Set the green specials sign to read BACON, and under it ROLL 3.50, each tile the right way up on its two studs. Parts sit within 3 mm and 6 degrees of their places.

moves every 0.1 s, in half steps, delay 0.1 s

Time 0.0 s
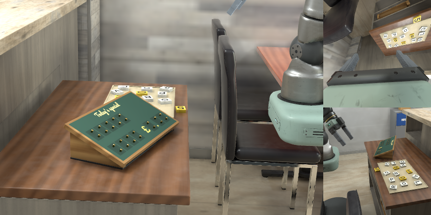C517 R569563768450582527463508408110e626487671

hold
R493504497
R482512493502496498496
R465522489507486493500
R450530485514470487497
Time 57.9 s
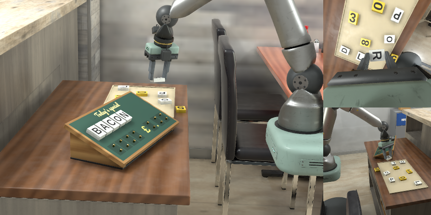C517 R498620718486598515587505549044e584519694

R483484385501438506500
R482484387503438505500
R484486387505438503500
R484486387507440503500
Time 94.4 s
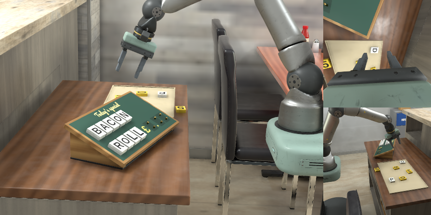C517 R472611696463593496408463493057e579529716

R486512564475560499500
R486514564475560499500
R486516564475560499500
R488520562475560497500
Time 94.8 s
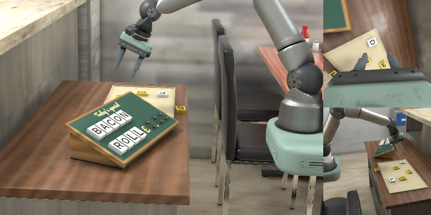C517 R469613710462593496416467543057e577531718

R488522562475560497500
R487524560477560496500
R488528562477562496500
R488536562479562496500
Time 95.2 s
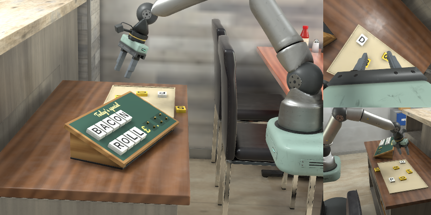C517 R466618724463593496445481581057e574534721

R488546562479560496500
R489560555483550497500
R491570549489536498500
R495558527494520499500
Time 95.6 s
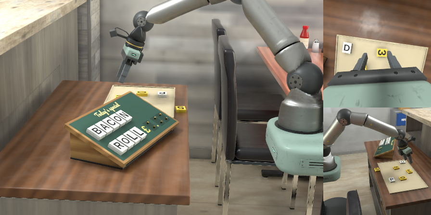C517 R464629738464593497485497599057e567541724

R498538511498508500500
R500518502
hold
R500500500
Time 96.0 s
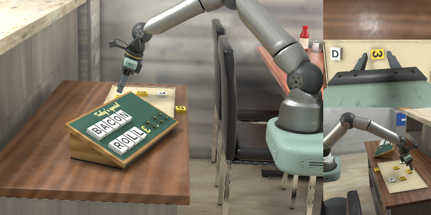C517 R463638741465593498495500600057e564545726

hold
hold
R500506500
R500514500e500508510
R502528500
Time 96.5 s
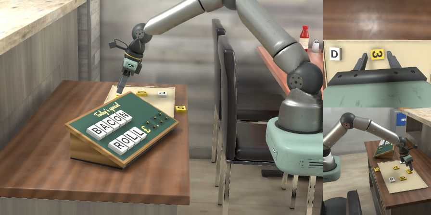C517 R463639741464593498495500600057e564546726

R502536500
R500530500
R500518502
R500508500
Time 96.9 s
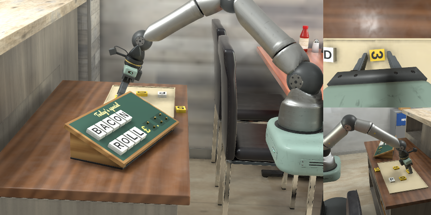C517 R463645741465593498495500600057e563548728

hold
hold
R500500500500500500478
hold
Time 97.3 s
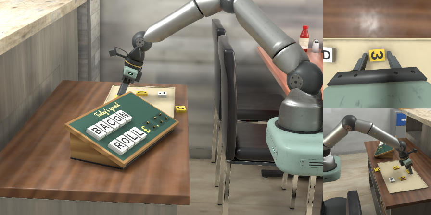C517 R463646741464593498495500600057e562548728

hold
hold
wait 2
R500486500
R502468498
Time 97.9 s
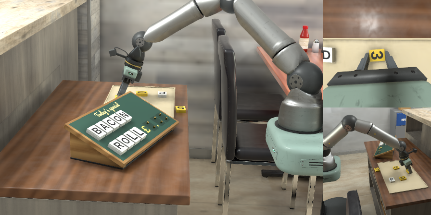C517 R463646741465594498495500600044e562548728

R507440482500496500500
R513422463502492502500
R523418438507484503500
R528424417509474502500
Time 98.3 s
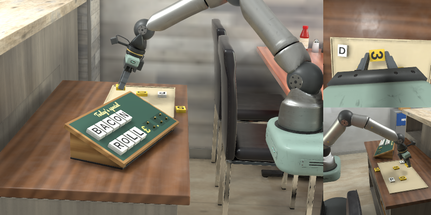C517 R465632736463593498490498599044e567542724

R534434406513470502500
R537442399514468499500
R538450395514466499500
R538456395514466499500
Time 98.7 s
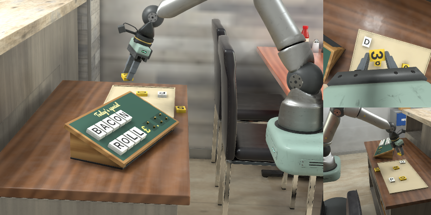C517 R473617714463593499467488594044e577528713

R539462390512466498500
R541466388510466498500e537472458
R543472388508466500500e539474462
R545478387505464503500
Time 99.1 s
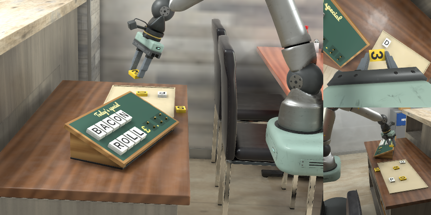C517 R482609690463593498444480581044e585520701

R545486385504464507500
R545494387502464510500
R545506385503464514500
R543518388503466516500
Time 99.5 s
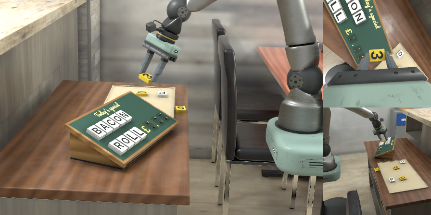C517 R493607661458590489424472559044e596514689

R538538395505468515500
R530560406505470515500
R513578432504476511500
R500584461503484505500
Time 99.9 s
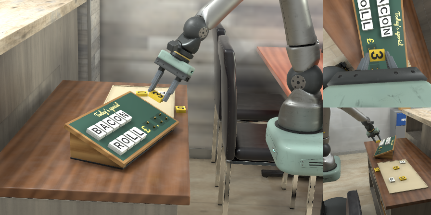C517 R500617642452586483417462541044e596514685

R493568483502492502500e446516486
R491540498e466512491
R493520504e482506493
R495510503e491504496
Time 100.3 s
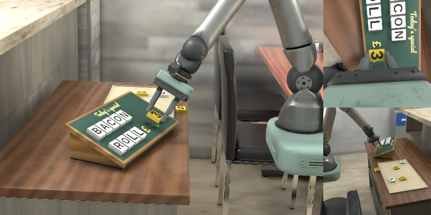C517 R498630639452586482416460536044e585517682

R498504502e498502498
Re500500498
R500500500
hold
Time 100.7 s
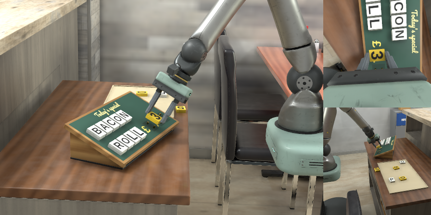C517 R498631639451586482416460536044e584518681

hold
hold
R496508503
R495516503502500502500
R494518501
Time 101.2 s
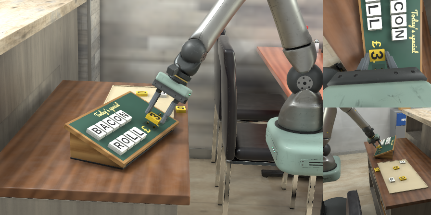C517 R498631640451586482416460536044e583518681

R494514501
R493512505
R496510503
R498508500
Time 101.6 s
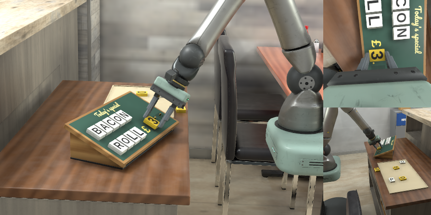C517 R496635640451585483416459536044e580519678

R498506500
hold
hold
R500502500500500500513
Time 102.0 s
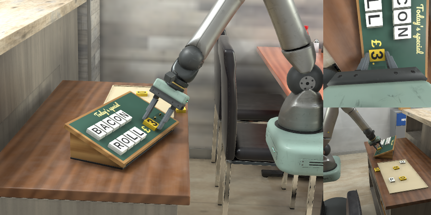C517 R496636640451585483416459536044e579519677

hold
hold
hold
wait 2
R504486499
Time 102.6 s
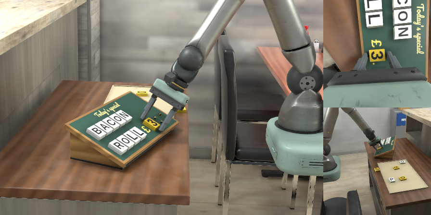C517 R496636640451585483416459536057e579519677

R510474500
R518466519504492499500
R522462538510484500500
R521466555518474498500
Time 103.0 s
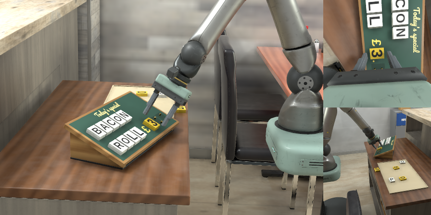C517 R498632641452586483415459533057e583518682

R520478559526464497500
R519488568530456496500
R520492571531450494500
R519496576533448493500
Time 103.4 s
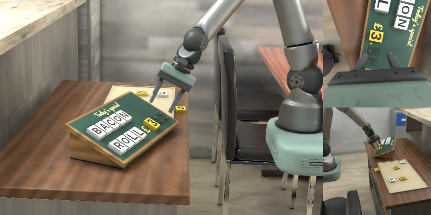C517 R503626655457589487410457503057e591516694

R519498578533446493500
R521500577534444495500
R522504579530442496500
R523506577528440497500e525520566
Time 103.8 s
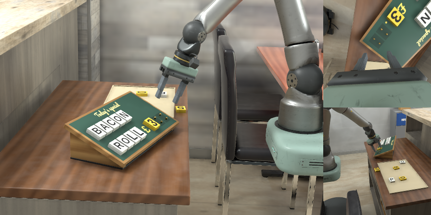C517 R507625672465593494417466456057e595518705

R522506579526440499500e530524571
R522508579523440502500
R522512579521440502500
R522514579520440500500
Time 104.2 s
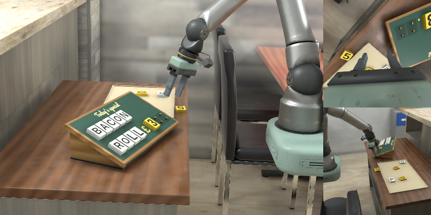C517 R512627689468595497447479418057e602523721

R523518577520438498500
R521524577520440498500
R521532575518450497500
R519536564514464497500
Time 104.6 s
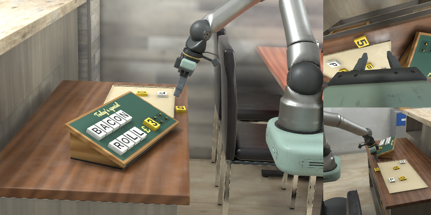C517 R517631707469595497490494401057e610534739

R514534540508480498500
R507526517
R501514504500498500500
hold
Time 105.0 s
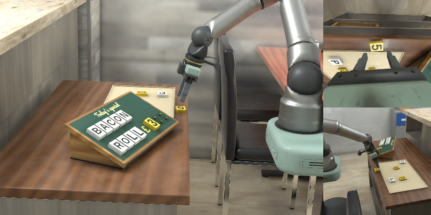C517 R520638716471596498508500400057e613540745

hold
R500506500
R500516500
R500530498
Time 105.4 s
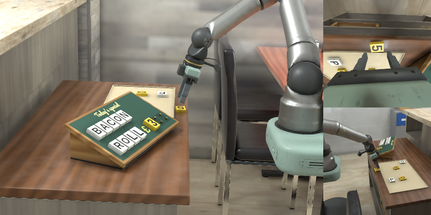C517 R520639716471596497509500400057e612540746

R502540498
R500534500
R500522500
hold
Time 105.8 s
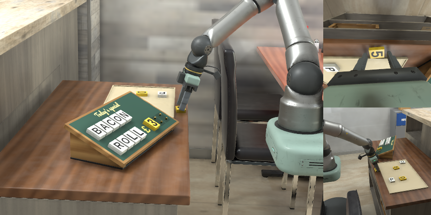C517 R520646716471596497509500400057e608542747

hold
hold
R500500500500502500478
hold
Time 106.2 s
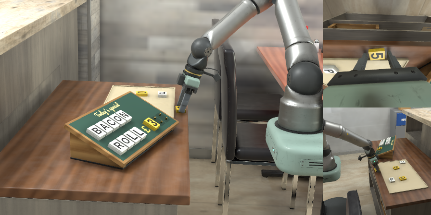C517 R520647716471596497508500400057e608542747

hold
hold
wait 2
R500486500
R499470496500502500500
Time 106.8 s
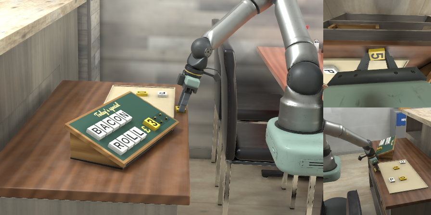C517 R520647716471596498508500400044e607542746

R495458473500514498500
R486450450498530498500
R484454438498548500500
R486464438496560501500
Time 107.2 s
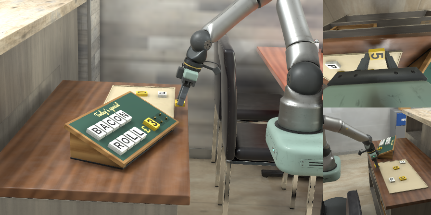C517 R519638710472596500496499400044e607535740

R485470436492564502500
R484472438489564504500
R485472436485564505500e478468431
R485474436483564505500e484474438
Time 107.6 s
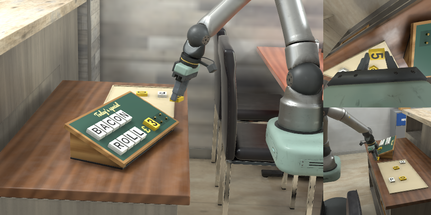C517 R515631696472596508450493413044e600523720

R485476436483564507500e486478438
R485478436485564507500
R485480436489564506500
R485482434493564507500
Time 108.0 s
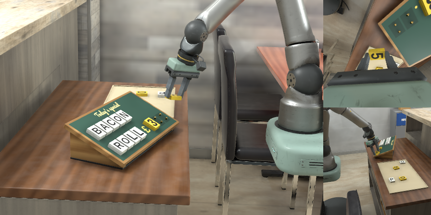C517 R512626682472595510416481449044e597518706

R487486433500564510500
R487490433506566511500
R485494434511564514500
R485502434511562516500e424526464
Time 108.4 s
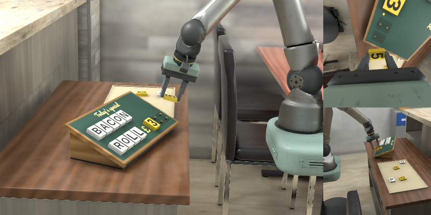C517 R509623667474594524404474495044e589517692

R483516436510556518500
R481532445505546517500
R485534464502528512500
R487530488
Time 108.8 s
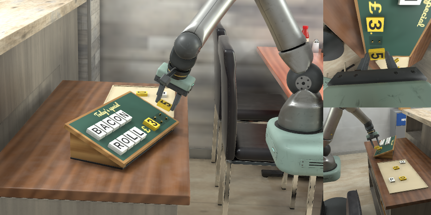C517 R505626654476588541413462532044e572524684

R492520500498502502500
R496510501
R500504500500500500500
hold
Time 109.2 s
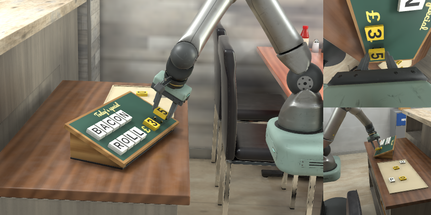C517 R504631652476587542416459537044e567526682

hold
R500500500
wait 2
R496508503
R493514504
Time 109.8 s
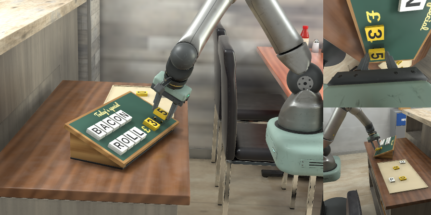C517 R503631652476587542416459536044e567527682

R493516504
R494514501
R494514501
R496510503
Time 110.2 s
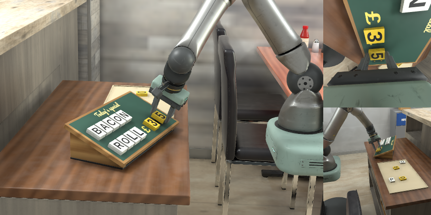C517 R502635653476587542416459536044e564528682

R498508502
R498506502
hold
R498502500
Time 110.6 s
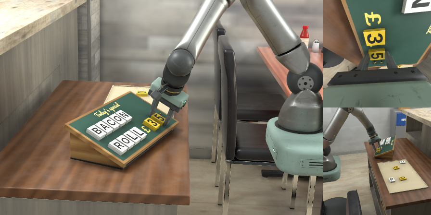C517 R501636653476587542416459536044e563529682

hold
hold
R500500500
hold
hold
hold
R500500500500500500512
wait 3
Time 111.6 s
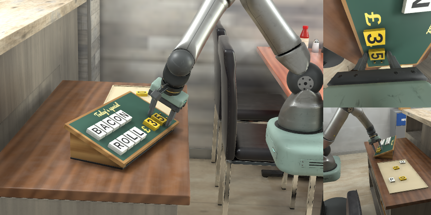C517 R501636653476587542416459536056e563529682

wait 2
R504488499
R508472500
R511450514500500498500
R509434537499496496500
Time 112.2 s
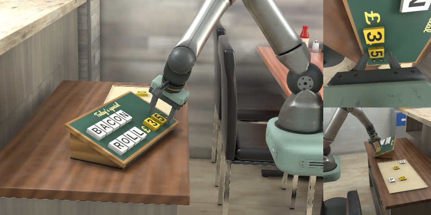C517 R502633653476587542416459536056e565528682

R498442572495492493500
R484462597490486490500
R479480610484484491500e550484557
R479490612480482494500e543492561
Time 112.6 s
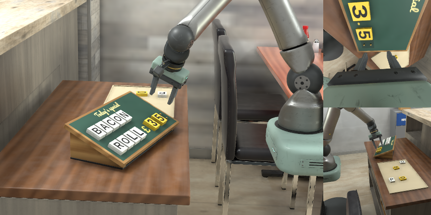C517 R502621668478590537412465532056e579520689

R476500615483480497500e532500559
R475506613487480498500e518508562
R475512613493482497500e507516564
R476516617501484496500e494524562
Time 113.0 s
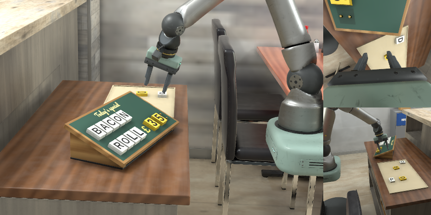C517 R497621693477595522407472523056e586520702

R476520617510484490500
R477522619515484485500
R477524619518486480500
R478526616520486478500
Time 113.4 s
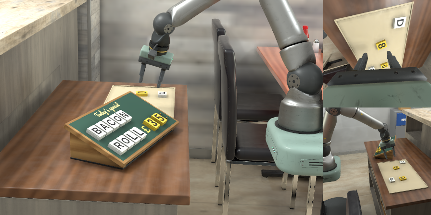C517 R491625719481595524403479510056e582527715

R478528614516486477500e454556546
R477530613512488477500e457562549
R480532604507490484500
R485532589504492491500
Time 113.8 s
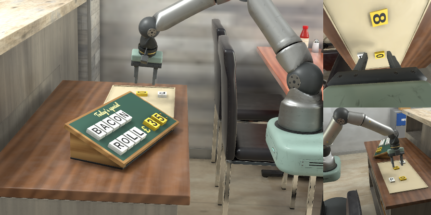C517 R486631745495594533400496498056e572539726

R490528561
R494522532
R496510511500500500500
hold
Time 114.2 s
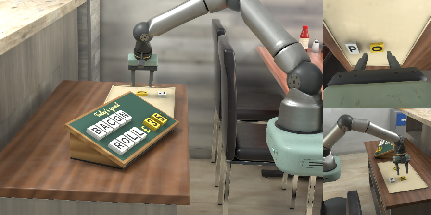C517 R484637759498594535400500495056e568547732

hold
hold
R500508502
R500516502
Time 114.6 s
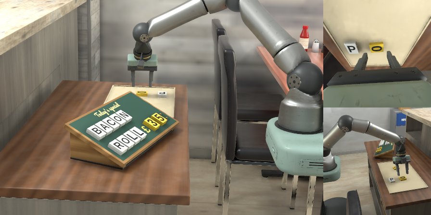C517 R484638759498594534400500495056e568547732

R500526502
R500532500
R500530500
R502520500
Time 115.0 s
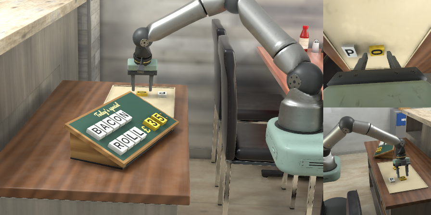C517 R484643760498594534400500495056e566549733

R502510500
hold
hold
R500500500500500500479
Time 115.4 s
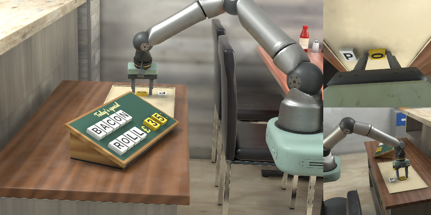C517 R484646760498594534400500495056e566550733

hold
hold
hold
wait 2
R500484500
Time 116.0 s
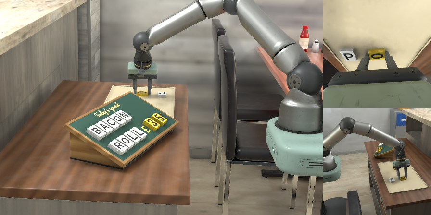C517 R484646760498594534400500495044e566550733

R501468494
R509458462500502502500e517470484
R516456427501506506500e525452471
R524456404498510513500e535438459
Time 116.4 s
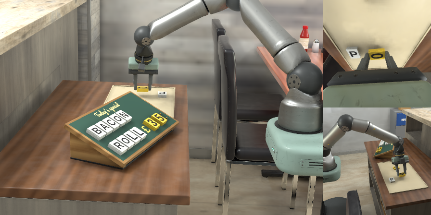C517 R485639754497594535400499496044e568547731

R527460389492514520500e546432452
R530464384487516525500e553434451
R532468382483516526500e557440450
R531472380480516522500e551448449
